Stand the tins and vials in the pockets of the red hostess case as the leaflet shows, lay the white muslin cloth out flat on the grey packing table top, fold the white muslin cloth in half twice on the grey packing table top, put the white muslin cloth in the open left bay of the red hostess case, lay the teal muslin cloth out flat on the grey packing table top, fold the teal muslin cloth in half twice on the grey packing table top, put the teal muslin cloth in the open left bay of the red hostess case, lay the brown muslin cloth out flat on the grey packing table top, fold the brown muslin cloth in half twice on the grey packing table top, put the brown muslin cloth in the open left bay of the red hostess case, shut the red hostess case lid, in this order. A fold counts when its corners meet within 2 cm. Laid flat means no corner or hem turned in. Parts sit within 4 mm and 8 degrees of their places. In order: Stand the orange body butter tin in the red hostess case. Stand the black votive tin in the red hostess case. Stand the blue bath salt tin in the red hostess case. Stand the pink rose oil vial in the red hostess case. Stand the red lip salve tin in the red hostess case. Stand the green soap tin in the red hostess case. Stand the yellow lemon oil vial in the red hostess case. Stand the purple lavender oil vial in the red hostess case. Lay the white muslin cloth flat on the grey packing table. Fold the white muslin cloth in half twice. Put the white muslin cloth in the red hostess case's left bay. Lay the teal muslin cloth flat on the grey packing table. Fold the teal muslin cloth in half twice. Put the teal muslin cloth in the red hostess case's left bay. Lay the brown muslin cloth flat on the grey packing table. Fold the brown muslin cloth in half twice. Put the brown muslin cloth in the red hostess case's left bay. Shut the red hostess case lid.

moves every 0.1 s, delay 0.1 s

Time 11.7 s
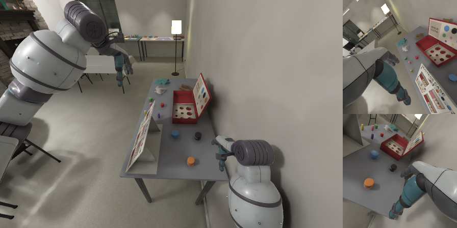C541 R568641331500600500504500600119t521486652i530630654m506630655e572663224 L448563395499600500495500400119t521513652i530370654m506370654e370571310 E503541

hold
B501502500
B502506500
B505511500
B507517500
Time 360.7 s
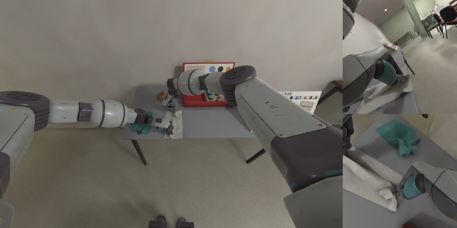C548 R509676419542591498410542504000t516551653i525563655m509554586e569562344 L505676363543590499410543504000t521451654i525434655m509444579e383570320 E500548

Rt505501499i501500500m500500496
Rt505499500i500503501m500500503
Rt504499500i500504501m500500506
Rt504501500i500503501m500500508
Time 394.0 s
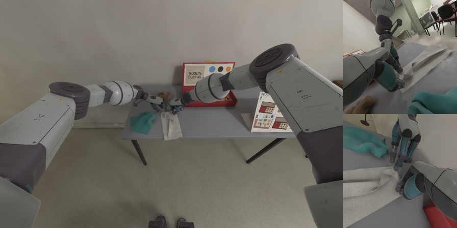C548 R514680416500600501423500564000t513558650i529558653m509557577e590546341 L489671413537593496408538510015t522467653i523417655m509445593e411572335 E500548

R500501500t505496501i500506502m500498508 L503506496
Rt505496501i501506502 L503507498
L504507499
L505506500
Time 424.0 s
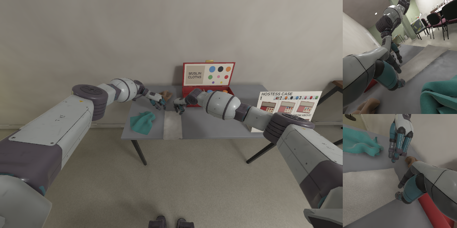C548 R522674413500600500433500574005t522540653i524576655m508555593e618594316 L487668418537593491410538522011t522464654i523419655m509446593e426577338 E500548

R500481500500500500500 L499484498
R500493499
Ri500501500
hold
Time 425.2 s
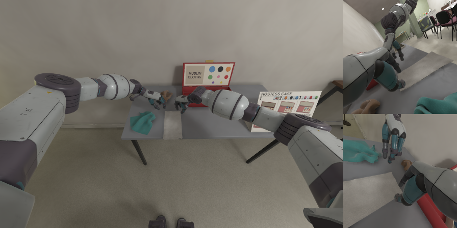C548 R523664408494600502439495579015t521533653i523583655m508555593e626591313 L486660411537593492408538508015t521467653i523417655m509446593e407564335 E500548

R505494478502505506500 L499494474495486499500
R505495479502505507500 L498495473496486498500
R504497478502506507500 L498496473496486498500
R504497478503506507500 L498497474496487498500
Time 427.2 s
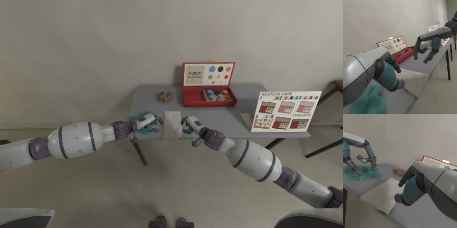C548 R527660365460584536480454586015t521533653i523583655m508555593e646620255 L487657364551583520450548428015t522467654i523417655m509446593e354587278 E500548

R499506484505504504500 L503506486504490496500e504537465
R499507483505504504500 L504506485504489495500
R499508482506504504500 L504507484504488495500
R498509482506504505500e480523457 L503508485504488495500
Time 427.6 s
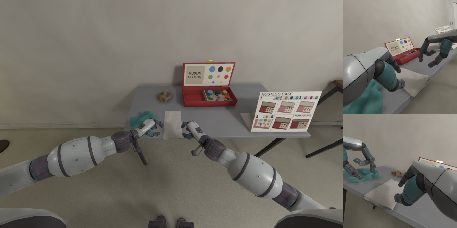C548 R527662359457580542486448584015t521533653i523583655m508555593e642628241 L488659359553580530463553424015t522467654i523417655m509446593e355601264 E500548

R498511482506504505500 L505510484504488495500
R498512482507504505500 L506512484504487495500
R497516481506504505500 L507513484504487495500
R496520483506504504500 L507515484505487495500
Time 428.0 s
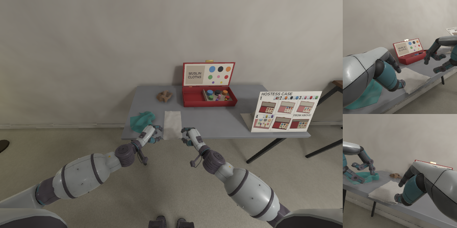C548 R526666351454571552496439579015t522533653i523583655m508555593e632637221 L489662352551573545483559421015t522467654i523417655m509446593e362617246 E500548

R495524489504503502500 L509523485505488496500e535540457
R495526495 L512530488504490497500
R496523501 L512531494502494498500
R497520502 L510530498
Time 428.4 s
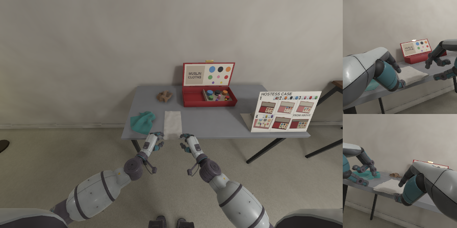C547 R524674347453568557499435576015t522533653i523583655m508555593e616646205 L492670348548568556498564423015t522467654i523417655m509446593e375633230 E500548

R497514501 L506522501
R498510499 L504515499
L502507499
R500501500
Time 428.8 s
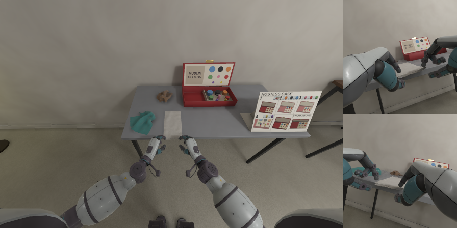C548 R523681347453568557500435576015t522533653i523583655m508555593e609649201 L495680347547568557500564423015t522467654i523417655m509446593e383640224 E500548

hold
hold
hold
hold
R499501502 L500501502
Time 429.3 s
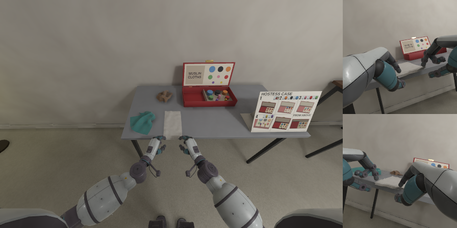C548 R523681347454568557500436576015t522533653i523583655m508555593e608649201 L495680347547568557500564423015t522467654i523417655m509446593e383640224 E500548

R499502504 L501502505
R499503508500500501500 L501503508e502502507
R500503511 L500503511e502502509
R500503513 L500503512e503502509
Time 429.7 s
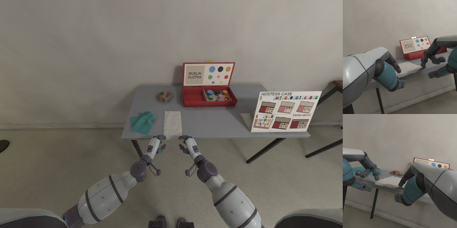C548 R523682349453568557500436576015t522533653i523583655m508555593e607650203 L495681349547568557500564423015t522467654i523417655m509446593e384640226 E500548

R500502514 L500502513e504502509
R500502513 L500502513e504502509
R500502511 L500503511e503502508
R500503508 L500503508e503502506
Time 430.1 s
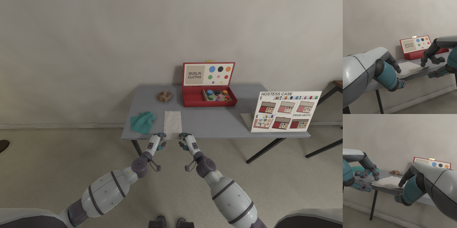C548 R523683355453567557500435576015t522533653i523583655m508555593e607651208 L495682355547568557500564423015t522467654i523417655m509446593e385641229 E500548

R500503506 L500503506e503502503
R500503503 L500503503e503501501
R500504501 L500504501e502501500
R500503500 L500503500e501501499
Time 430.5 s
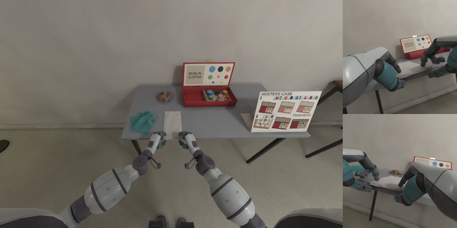C548 R523684358453567557500435576015t522533653i523583655m508555593e606652210 L495683358547568557500564423015t522467654i523417655m509446593e387642231 E500548

Le501501499
R500500499 L500500499
R500501498 L500501498
R500501496 L500501496
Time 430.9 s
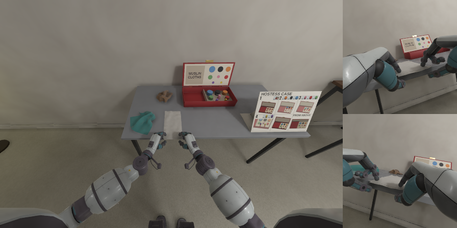C548 R523685358453567557500435576015t522533653i523583655m508555593e605652210 L495684358547568557500564423016t522467654i523416655m509446593e387643231 E500548

R500500495 L500500495i500501500
R500500496 L500500496
R500500497i500499499 L500500497i500502500
hold
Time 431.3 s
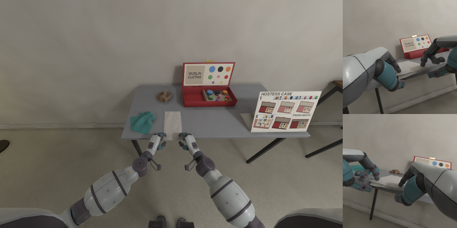C548 R523685356453567557500435576016t522533653i523584655m508555593e605652208 L495684356547568557500564423016t522467654i523416655m509446593e387642229 E500548

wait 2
Li500502500
Rt500501500 Lt500498500i501503500
Rt500504500i500497500 Lt500494500i501506500
Li501507500
Rt500504500 L500501500t500495500i501507500
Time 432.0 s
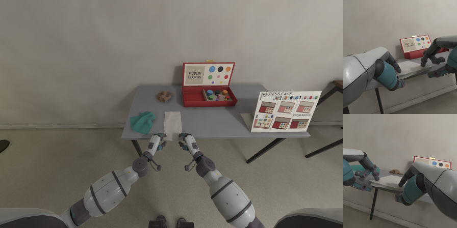C548 R523685355453567557500435576013t522535653i523583654m508555593e605652208 L495684355547568557500564423012t522464654i523418656m509446593e387642229 E500548

Rt500503500i501496500 Lt500495500i500502499
Rt500503500 Lt500495500i500502499
R500501500t500503500i501496500 Lt500495500
Rt499503500i500495500 Lt500495499
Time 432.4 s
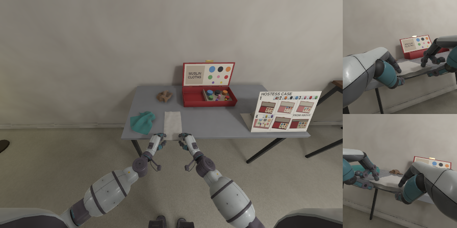C548 R523685355453567557500435576009t522539653i523582655m508555593e605652208 L495684356547567557500564424006t522459654i523418656m509446593e387642229 E500548

Rt499503500i499499500 Lt499495499
Rt500503500 Lt499495500
Rt500503500
Rt500503500 Lt500496500
Rt500503500 Lt500495499
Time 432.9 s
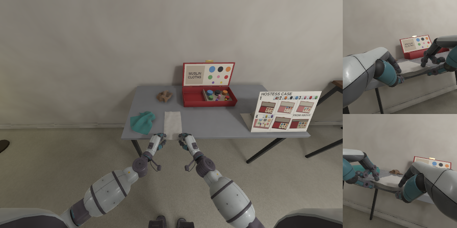C548 R523685355453567557500435576005t521543653i523582655m508555593e605652208 L495684355547567557500564424001t521453654i523418656m509446593e387642229 E500548

Rt500503500 Lt500494499
Rt500503500
Rt500503500
Rt500503500 Lt499498499i500505499
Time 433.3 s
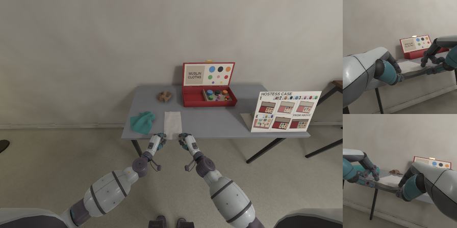C548 R523685355453567557500435576001t522547653i523582655m508555593e605652208 L495684355547567557500564424000t522448653i523418656m509446593e387642229 E500548

Rt500503500 Lt500495498i501510498m500500498
Rt500503500 Lt501492497i502514497m500501496
Rt499503500 Lt501491497i502515496
Rt499503500 Lm500500496
Rt500503500 Lm500500496
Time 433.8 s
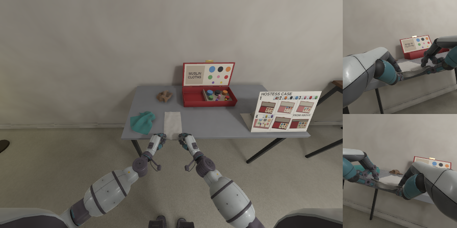C548 R523685355453567557500435576000t522551653i523582655m508555593e605652208 L495684356547567557500565424000t521445652i523421655m509446590e387642229 E500548

Rt501501499i501495499 Lm500500496
Rt501505498i501491498m500499497 Lm500500496
Rt501509497i502487497m500499496 Lm500500496
Rt501509497i502486497 Lm500500496
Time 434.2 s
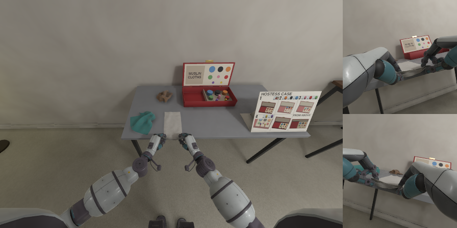C548 R523685355453567557500435576000t522554652i523581655m508555593e605652208 L495684356547567557500565424000t521445652i523422655m509446585e387642229 E500548

Rm500500496 Lm500500496
R500501501m500500496 L500502501m500499497
R500501502t501508497m500500496 L500501501
R500500502m500500496 L500500502m500498499
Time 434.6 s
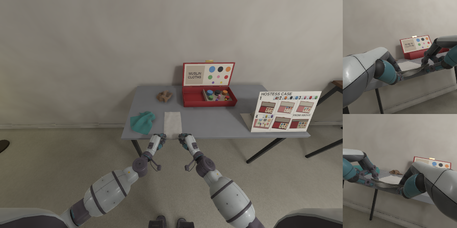C548 R523684356453567557500435576000t522556652i523579655m509554587e605652208 L495684356547567557500565424000t521445652i523422655m509446580e387642229 E500548

R500499502m500500496 L500500503m500499499
R500499503m500500496 L501499503
R500499504m500500496 L500499504
R500498504t500508497m500501497 L500498504e498498506
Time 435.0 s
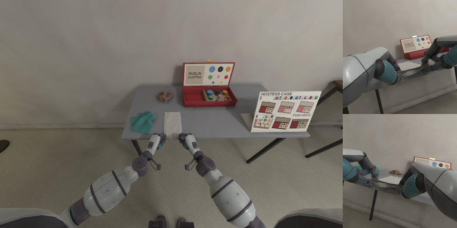C548 R523684356453567557500435576000t522556652i524578655m509554582e606651209 L495683356547567557500564424000t521445652i524423655m509444579e387642230 E500548

R500498503m500501498 L500498504e497498506
R500498503 L500497505t501491497e499499505
R500498503t500507498i501490497 L500497504e500500504
Rt500505499i501492498 L500498505e500500503
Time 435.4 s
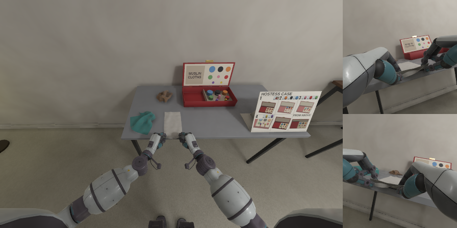C548 R523683357453567557500435576000t522556652i524578655m509555579e607651211 L495682357547568556500564423000t522446653i524425654m509444579e386641231 E500548

Rt500503499i501495498 L500500504e501500502
R500501502i501494498m500500502 Lt500491497i501506498e501500501
Lt499495498i500502499m500500502
Rm500500503 Lm500501504
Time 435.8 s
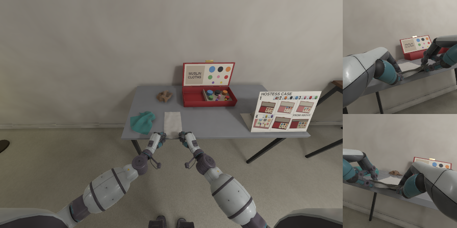C548 R523682358453567557500435576000t522555653i524576654m509555580e608651212 L495682358547568556499564423000t522447653i524426654m509444579e385641232 E500548

Rm500500503 Lm500501505
Rm500500503 Li500502500
Lm500500502
Rm500500502 Lm500500502
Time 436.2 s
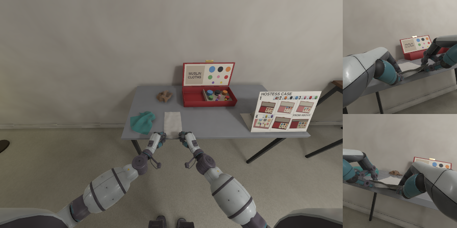C548 R523682358453567557500435576000t522555652i524576654m509555584e608651212 L495682358547568556500564423000t522448653i524425654m509445584e385641232 E500548

L500501501t499501500i500499500m500500503
L500503498t499512500i499494500
L500505496t499519500i499491500m499500503
L500506494501500499500t500518500m499500503
L500503495503500500500t500511500
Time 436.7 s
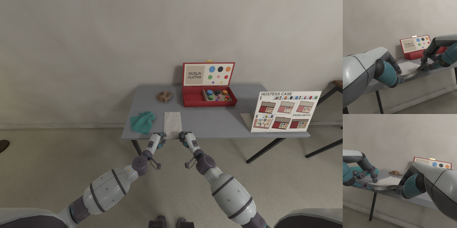C548 R523682358453567557500436576000t522555652i524576654m509555585e608651212 L495682357547568556500564423000t522453653i523422654m509445587e386642231 E500548

L500502498505500500500m500500503
L501502500506500500500m500500503
L500503500505500500500
L500502500505500500500i500499500m500500502
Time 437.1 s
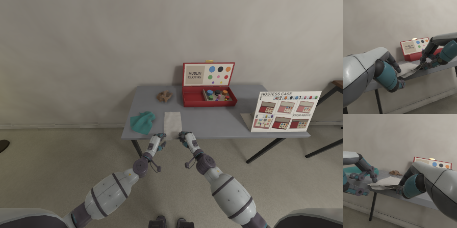C548 R523682358453567557500436576000t523555652i524576654m509555585e608651212 L495684355547564561500569427016t522468653i523416654m508446591e390644225 E500548

L500501501506499500500
L500502500506499500500
L500501500506500500500
L500501501505500500500
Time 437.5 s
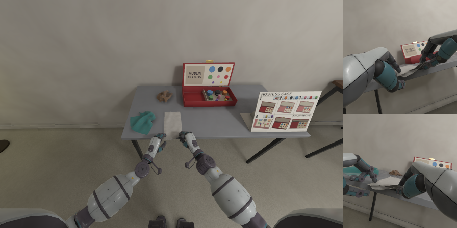C548 R523682358453567557500436576000t522555652i524576654m509555585e608651212 L495684355547560565500574432017t521468653i523415654m508446592e392646223 E500548

L500502501505500500500
L500501500506500500500
L500501500506500500500
L500502500505500500500
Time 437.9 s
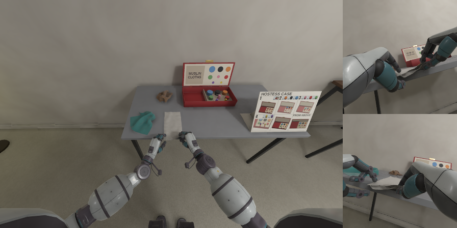C548 R523682358453567557500436576000t523555652i524576654m509555585e608651212 L495684356547553571500580440017t521468653i523415654m508446593e391645226 E500548

L501502501505501500500
L500502502505501500500
L500501502505500500500
L500500504504500500500
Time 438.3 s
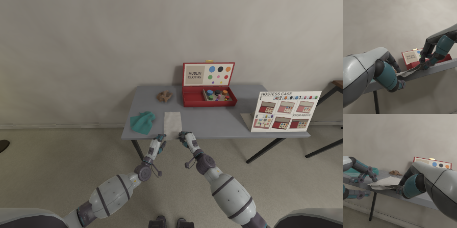C548 R523682358453567557500436576000t522555652i524576654m509555585e608651212 L495684356547548574500584445017t521468653i523415654m508446593e390644230 E500548

L500501505503500500500
L500500506
L500500505
L500500504
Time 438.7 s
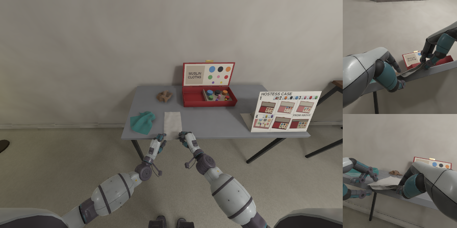C548 R523682358453567557500436576000t522555652i524576654m509555585e608651212 L495684358547544576500587450017t521468653i523415654m508446593e390645233 E500548

hold
hold
hold
L503500500
L505500500
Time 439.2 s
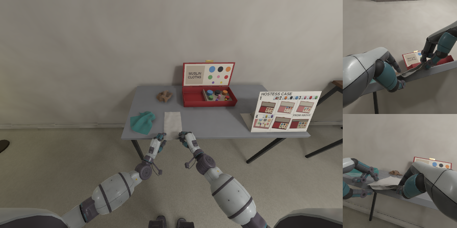C548 R523682358453567557500436576000t522555652i524576654m509555585e608651212 L496684359547544576500587450017t521468653i523415654m508446593e391645233 E500548

L507500500
L506500501
L504498501
L501496500
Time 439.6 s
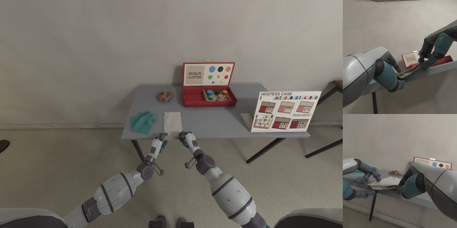C548 R523682358453567557500436576000t523555652i524576654m509555585e608651212 L498684359547544576500587450017t521468653i523415654m508446593e392646233 E500548

L499495500
L499496500
L500497500
hold
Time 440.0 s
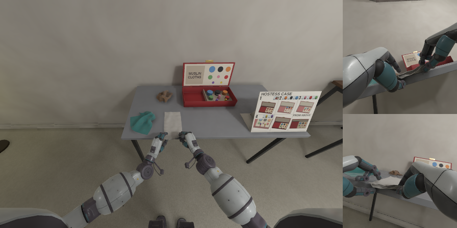C548 R523682358453567557500436576000t522555652i524576654m509555585e608651212 L498682358547544576500587450017t521468653i523415654m508446593e392646233 E500548

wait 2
Lt500497500i500501500
Lt500496500i500503500
Lt500496500
Lt500497500i500503500
L500500501t500496500i500503500
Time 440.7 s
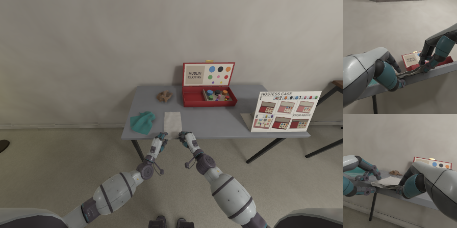C548 R523682358453567557500436576000t522555652i524576654m509555585e608651212 L498682358547544576500587450014t522466653i523417654m508446593e392646233 E500548

hold
Lt499495500i500503501
Lt499494500i500503501
Li500504500
Lt500492499i501507499
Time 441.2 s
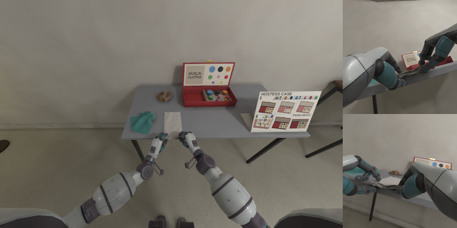C548 R523682358453567557500435576000t522555652i524576654m509555585e608651212 L498682358547544576500587450010t522464654i523422655m508446593e392646232 E500548

Lt500491499i501507500
Lt500491499
Lt500490499i501505500
Lt500495499i501506500
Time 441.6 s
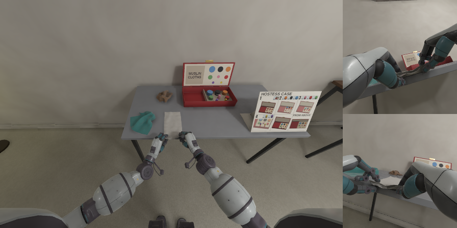C548 R523682358453567557500435576000t522555652i524576654m509555585e608651212 L498682358547545576500586450004t522462655i524429655m508446593e392645232 E500548

Li501506500
Li500506499
Li500506498
Lt500487497i501505498m500500499
